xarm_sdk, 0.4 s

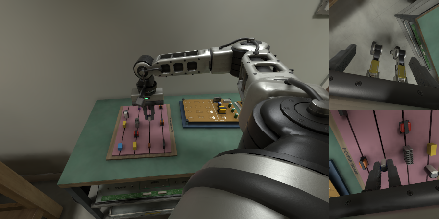R 418 -356 884, 0 0 -100, 72 70 0, 14. L 388 113 1022, 0 0 -100, 0 -100 0, 110. Base. Head -50 40. Camera 95 -65 1276, 49 -59 -64, -77 -64 0
right.set_servo_cartesian([417.8, -356.4, 883.7, 180.0, 0.0, 134.3])
right.set_gripper_position(110)
left.set_servo_cartesian([387.9, 113.3, 1022.1, 180.0, 0.0, 0.1])
left.set_gripper_position(850)
base.move(0.0, 0.0, 0.0)
head.move(-50.1, 39.6)

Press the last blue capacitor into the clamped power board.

right.set_servo_cartesian([371.7, -402.0, 911.8, 180.0, 0.1, 152.8])
right.set_gripper_position(0)
left.set_servo_cartesian([387.9, 113.2, 1022.1, 180.0, 0.0, 0.1])
base.move(-0.2, 0.0, 0.0)
